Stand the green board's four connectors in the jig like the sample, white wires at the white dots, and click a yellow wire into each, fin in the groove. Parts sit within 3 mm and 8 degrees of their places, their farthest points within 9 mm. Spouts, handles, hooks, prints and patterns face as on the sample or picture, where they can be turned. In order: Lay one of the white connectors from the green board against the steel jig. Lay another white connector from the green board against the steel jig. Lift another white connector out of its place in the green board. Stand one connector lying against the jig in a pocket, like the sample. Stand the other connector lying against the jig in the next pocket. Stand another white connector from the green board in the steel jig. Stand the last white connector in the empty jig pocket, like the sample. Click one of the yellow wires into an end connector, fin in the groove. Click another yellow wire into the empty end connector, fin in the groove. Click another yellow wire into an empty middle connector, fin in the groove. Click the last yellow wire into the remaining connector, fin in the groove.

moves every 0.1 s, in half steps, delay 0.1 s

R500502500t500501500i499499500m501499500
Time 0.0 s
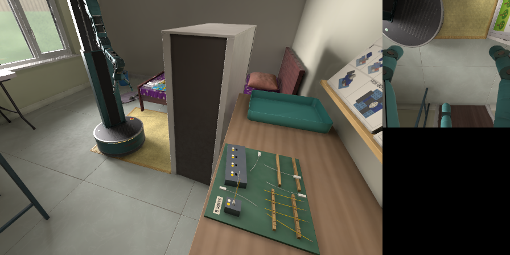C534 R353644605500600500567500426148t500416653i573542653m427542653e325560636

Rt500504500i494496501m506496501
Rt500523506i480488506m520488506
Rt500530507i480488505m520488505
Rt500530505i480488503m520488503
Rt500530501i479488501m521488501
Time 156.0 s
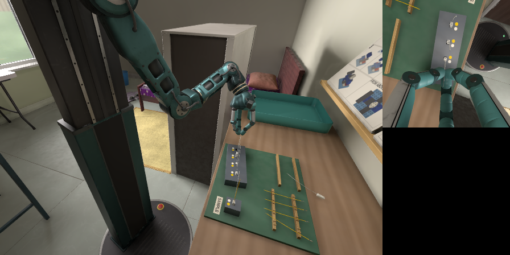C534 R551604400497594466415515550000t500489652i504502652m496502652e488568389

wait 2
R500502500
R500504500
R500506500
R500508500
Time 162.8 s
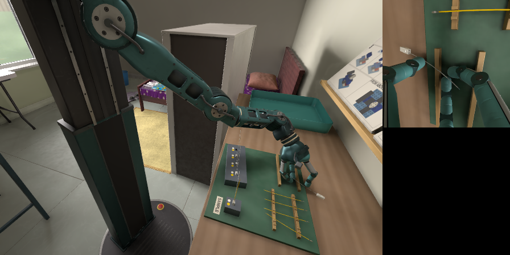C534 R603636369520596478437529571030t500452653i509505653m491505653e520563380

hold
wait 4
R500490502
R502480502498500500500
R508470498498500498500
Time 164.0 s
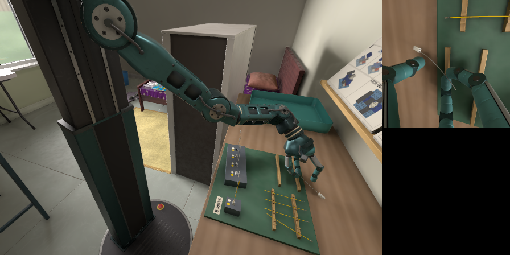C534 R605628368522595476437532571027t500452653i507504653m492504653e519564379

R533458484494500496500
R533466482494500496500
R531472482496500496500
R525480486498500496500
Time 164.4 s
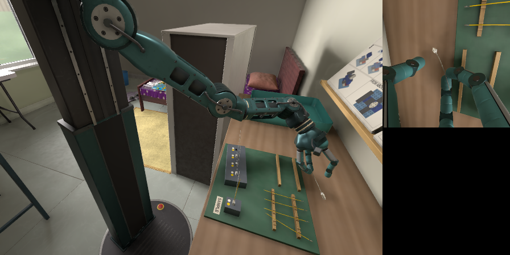C534 R612619364524593472438537569027t500452653i507504653m492504653e524559379

R517488491
R508494496
R504498498
hold
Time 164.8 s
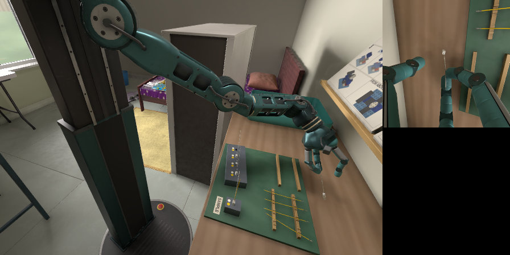C534 R616616362526592471439539569027t500452653i507504653m492504653e527554378

hold
hold
hold
Rt500520501
Rt500516503
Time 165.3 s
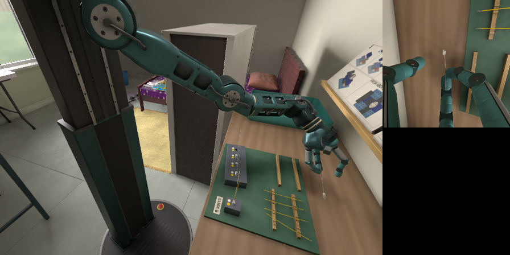C534 R616616362526592471439539569027t500452653i507504653m492504653e528553378

Rt500516502
Rt500519499
hold
Rt500512498
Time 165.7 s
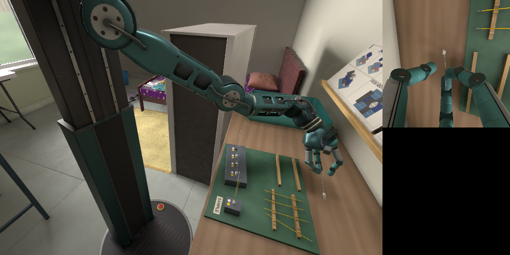C534 R616616362526592471439539569010t500477654i507504653m492504653e528553378

hold
hold
hold
Rt500506500i497498500m504498500
hold
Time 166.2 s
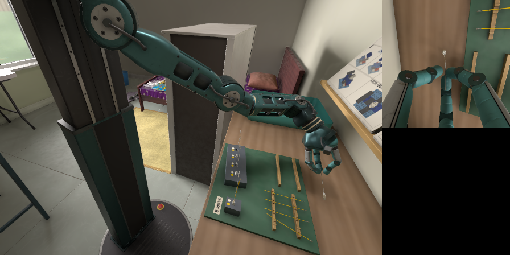C534 R616616362526592471439539569005t500484653i507504653m492504653e528553378

Rt500506500
Rt500504499
Rt500504498i495497497m505497497
Rt500507496i490494494m509495494
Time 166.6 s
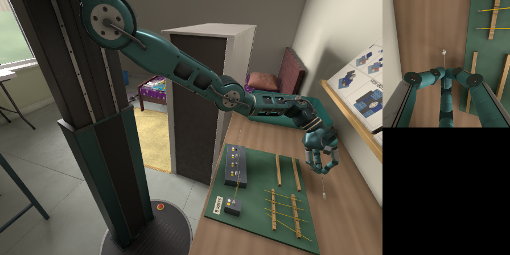C534 R616616362526592471439539569000t500489653i505503653m495503653e528553378

Rt500508495i489493492m511494492
Ri490494494m510495494
hold
hold
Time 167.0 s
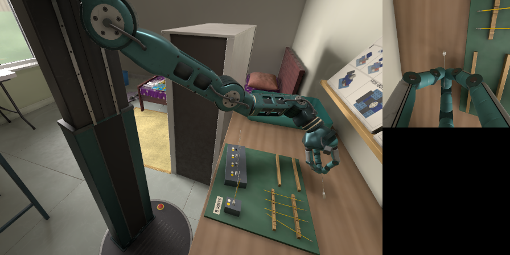C534 R616616362526592471439539569000t500490652i504502652m496502652e528553378

hold
hold
hold
hold
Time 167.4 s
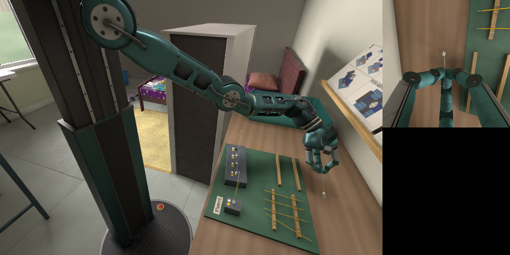C534 R616616362526592471439539569000t500490652i504502653m496502652e528553378

Ri490494493
hold
hold
R492478502
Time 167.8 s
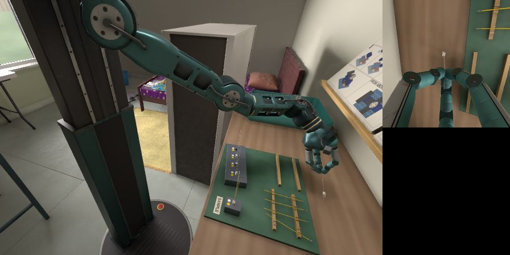C534 R616616362526592471439539569000t500490652i504502652m496502652e528553378

R481456509
R455454525
R432462538
R428476542
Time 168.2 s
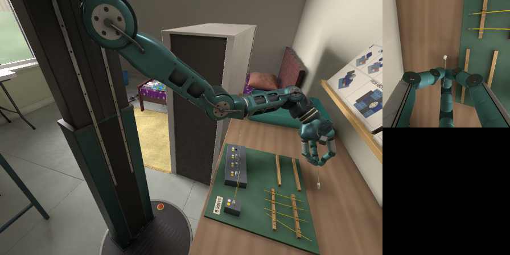C534 R610608365526592471439539569000t500490652i504502652m497502652e521562379

R442488535
R469496520
hold
hold
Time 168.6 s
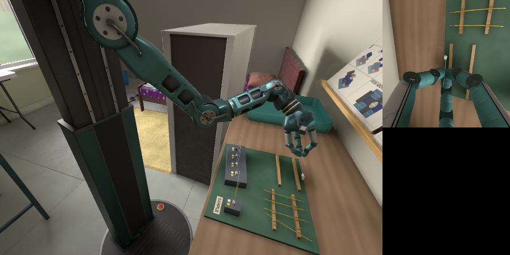C534 R599605371526592471439539569000t500490652i504502652m497502652e512571381

R500500500t500507497
hold
hold
R500492500e500492500
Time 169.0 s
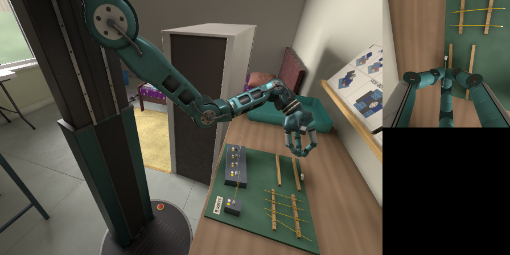C534 R599605371526592471439539569000t500489653i504502652m497502652e512571381

R502478500e500478500
R502464500e500464500
R500452500e500458500
R498448500e500458500
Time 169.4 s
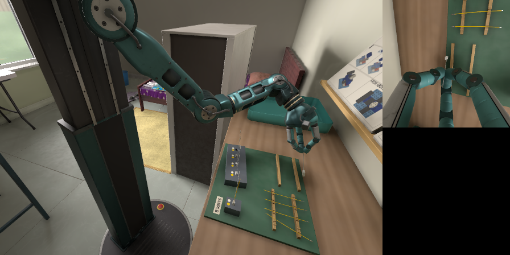C534 R600599371526592471439539569000t500489653i504502652m497502652e512566381

R498452500e500460500
R500460500e500460500
R500462500e500460500
R500462498e500460500
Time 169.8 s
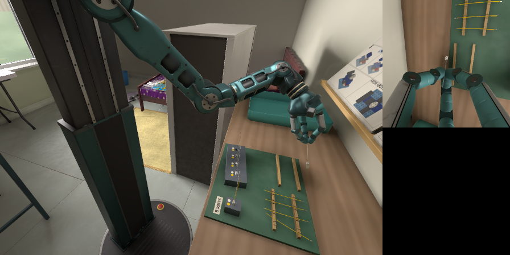C534 R600589371526592471439539569000t500489653i504502652m497502652e512557381

R500462498e498460500
R500460500e500460500
R500462500e500460500
R500470500e498462500
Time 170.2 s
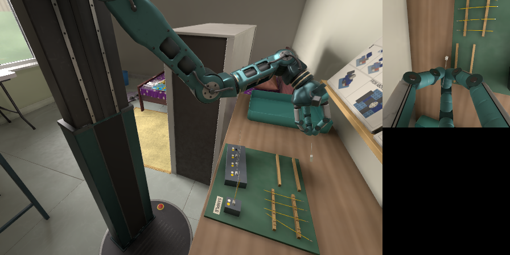C534 R600581371526592471439539569000t500489653i504502652m497502652e512548381

Re496474500
hold
R500500500m509495494
hold
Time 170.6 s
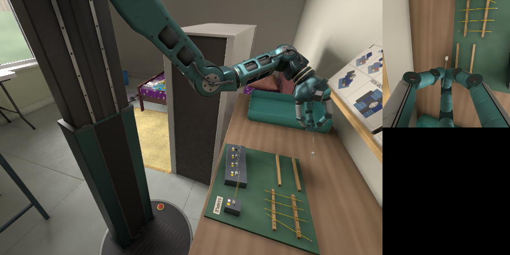C534 R600578371526592471439539569000t500489653i504502652m497502652e512543381

hold
R477510519498494504500
R452522541497490510500
R435530558497488514500
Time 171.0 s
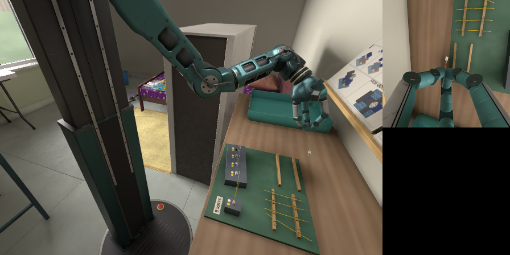C534 R596580374524593471436538567000t500489653i504502652m497502652e510544382

R430532564497486516500
R426536566495484516500
R426536566495484516500
R426536564497486518500
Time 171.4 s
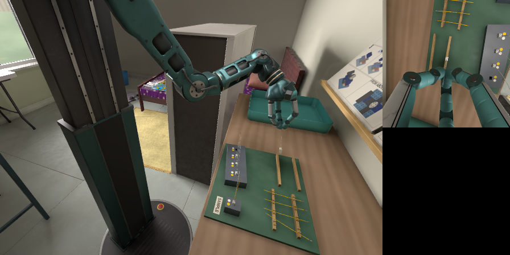C534 R581587388517594470425532558000t500489653i504502652m497502652e501550386

R426536564497486518500
R426536566497484518500
R428536566497484518500
R433534560497486516500
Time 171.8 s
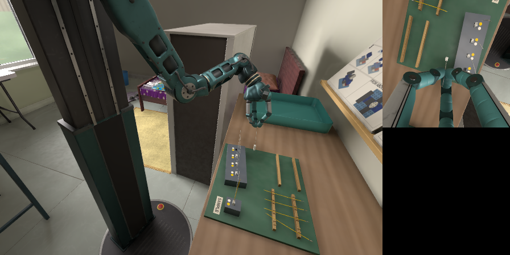C534 R564595402508595469415523548000t500489653i504502652m497502652e493553389

R443530551497488514500
R464528532
R483524517500498504500
R494514506
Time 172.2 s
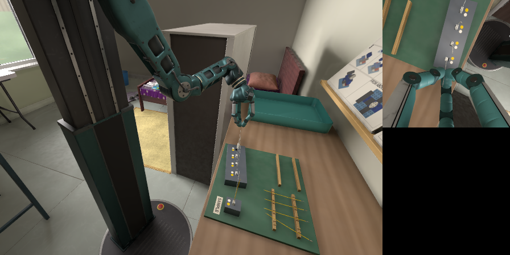C534 R554602412503594467411517541000t500489653i504502652m497502652e488554393

hold
hold
R500500498
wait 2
R502502498
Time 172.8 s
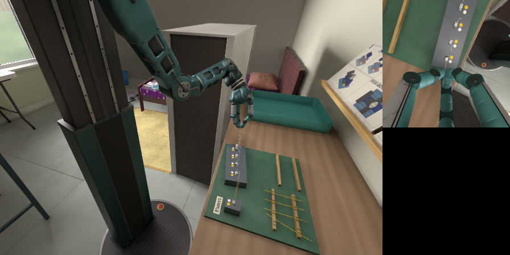C534 R553603412502595468410516541000t500489653i504502652m497502652e488554393

R502504496
hold
R498502498
R498504500
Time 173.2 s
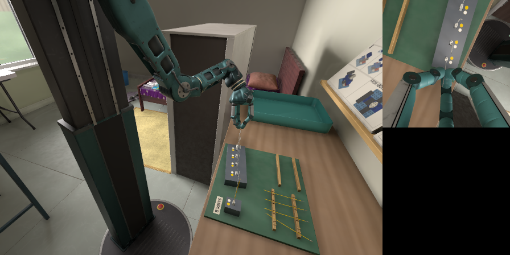C534 R554603412502595468410516541000t500489653i504502652m497502652e488554393

R500506502
R500504502
R500502500
hold
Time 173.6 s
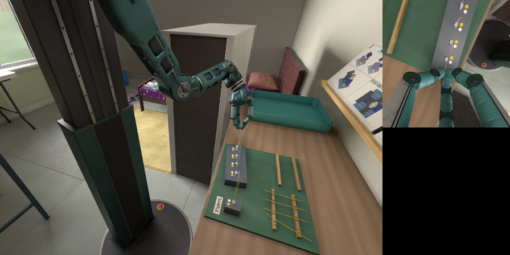C534 R554604412502595468410516541000t500489653i504502652m497502652e488554393

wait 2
R500502500
R500506500
R500508502
R502508502
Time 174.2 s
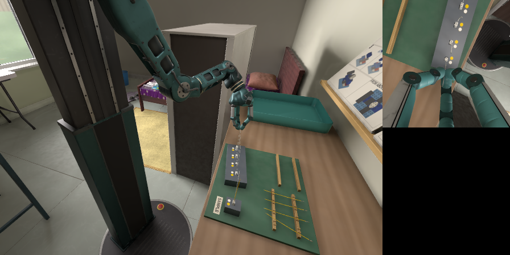C534 R553605412502595468410516541000t500489653i504502652m497502652e488554393

R502508502
R500508502
hold
Ri490494494
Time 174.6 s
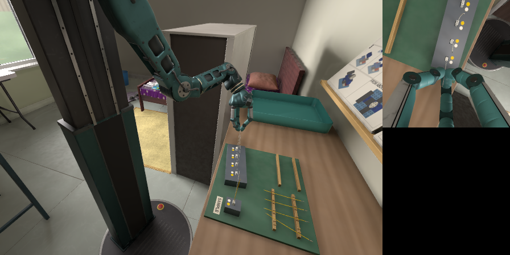C534 R554607412502595468410516541000t500489653i504502652m497502652e488554393

hold
hold
Rt500497499i502501500m498501500
hold
Rt500497500i502501500m498501500
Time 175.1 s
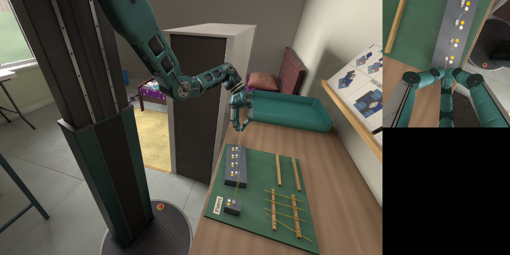C534 R554607412502595468410516541000t500488652i505503652m496502652e488554393

Rt500497500i502501500m498501500
Rt500496500i502501500m497502500
Ri502501500
Rt500496500i502501500m498501500
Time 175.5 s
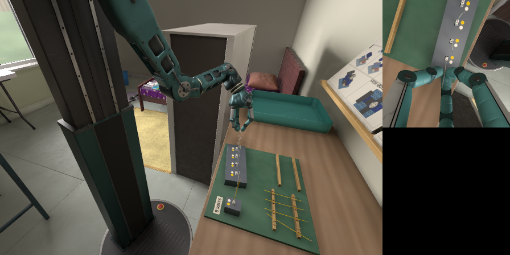C534 R554607412502595468410516541005t500484652i508504653m493504652e488554393

Rt500496500i502501500m497502500
Ri502501500
Rt500496500i502501500m497502501
Rt500496500i502501500m497502501
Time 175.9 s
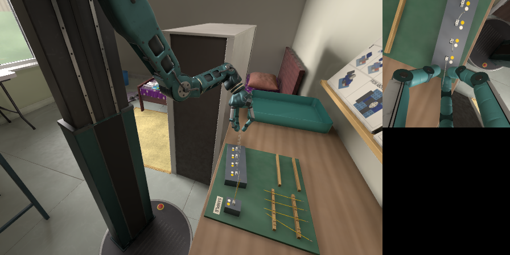C534 R554607412502595468410516541012t500480652i510506653m490506652e488554393

Rt500496500i502501500
R500496500t500480501
R499470510t500480501
R499442516t500480500
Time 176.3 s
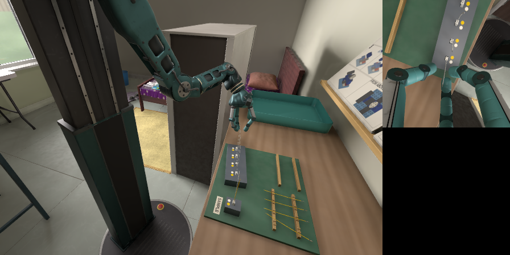C534 R554606412502595468410516541024t500467653i512507653m488507653e488554393

R506424498502498498500t500489499
R512422469504496494500
R518436439506496492500t500498500
R525458416505496490500
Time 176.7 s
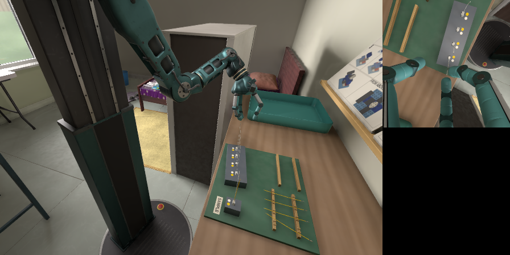C534 R555592411505595469410518540034t500452652i512507653m488507653e488554393

R527500408505496490500
R525538410505496488500
R523560418505496488500
R524568424507496488500
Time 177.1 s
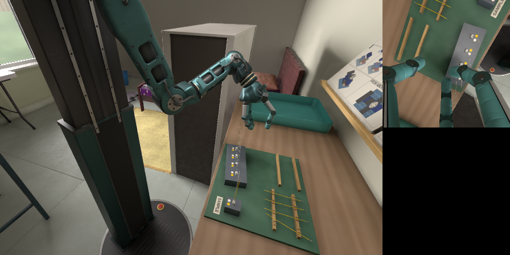C534 R561593391515596475411524538034t500452653i512507653m488507653e484559381

R522570425507496490500
R521572423505496490500
R522572425505496488500
R522572427505496488500
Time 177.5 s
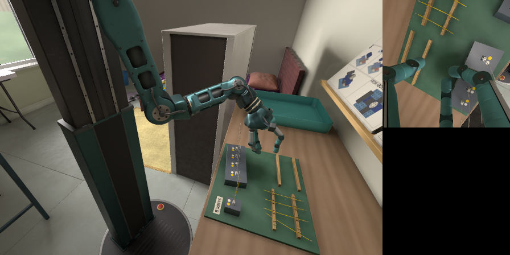C534 R567608374522595480412529537034t500452653i512507653m488507653e476562372

R522572427505496488500
R522570429505496490500
R516560439506496492500
R513544453504496492500
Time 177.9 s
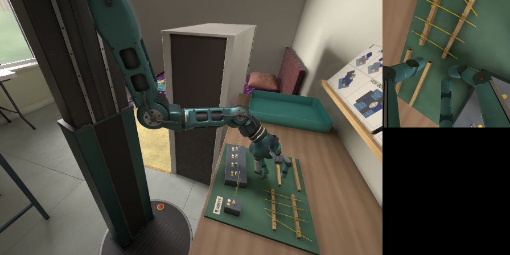C534 R571621360529594484413533536034t500452653i512507653m488507653e474563367

R508524473
hold
hold
hold
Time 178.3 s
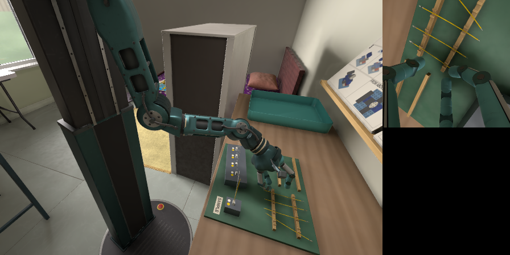C534 R573627354533593487413536535034t500452653i512507653m488507653e475563365

hold
R500526500
R500550500500502500500
R500548502
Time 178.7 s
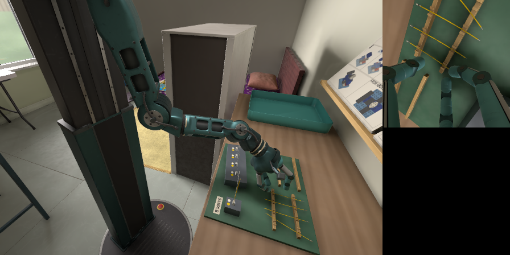C534 R573631354533593486413536535034t500452653i512507653m488507653e475563365

R500530502
R500514500
hold
hold
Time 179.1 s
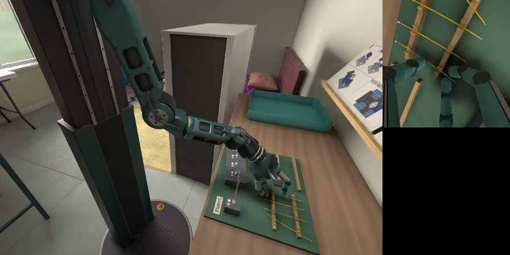C534 R573637354533593486414536536034t500452653i512507653m488507652e478562366

Ri496498500m505497500
hold
Ri495497500m508495500
Ri497499500m504498500
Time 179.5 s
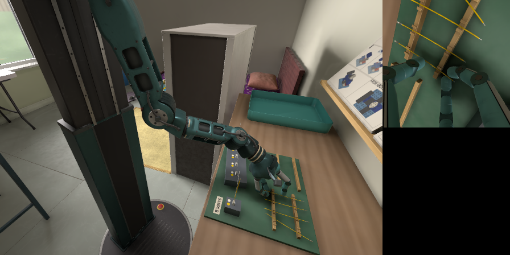C534 R573637354533593486414536536030t500452653i510506653m491505653e478562366

Rm501499500
hold
Rm498501500
hold
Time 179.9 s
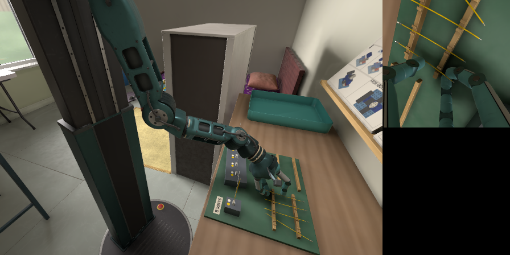C534 R573637354533593486414536536026t500452653i507504653m494504653e478562366

hold
hold
hold
hold
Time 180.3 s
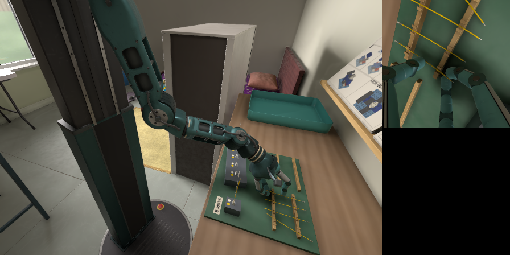C534 R573637354533593486414536536027t500452653i507504653m493504653e478562366

hold
R500494500
R500488500
R504478500500500498500
